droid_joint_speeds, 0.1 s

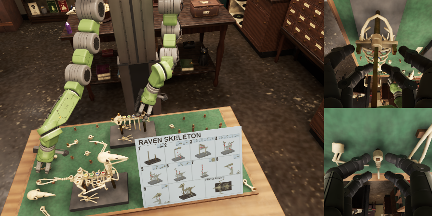R joints 19 44 4 36 128 92 138, 618 -488 44, -1 -43 -90, 100 -1 0, 23, tips 18 -20 147, 18 20 147, -18 20 147, -18 -19 146. L joints -14 -12 62 67 157 137 -26, 477 -18 181, 0 -46 -89, 100 1 -1, 74, tips 18 42 147, 18 -48 147, -18 -14 146, -18 14 146. Torso joints 840. Base. Camera 1310 14 979, -73 7 -69, 13 99 -4

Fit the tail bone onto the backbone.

[0.00, 0.00, 0.00, 0.00, 0.00, 0.00, 0.00, 0.90, 0.000, 0.000, 0.000, 0.000, 0.000, 0.000, 0.000, 0.000, 0.000, 0.000, 0.000, 0.000, 0.00, 0.00, 0.00, 0.00, 0.00, 0.00, 0.00, 0.26, 0.000, -0.017, 0.001, 0.000, 0.016, 0.001, 0.000, -0.059, 0.006, 0.000, 0.059, 0.006, 0.000, 0.000, 0.000, 0.00]
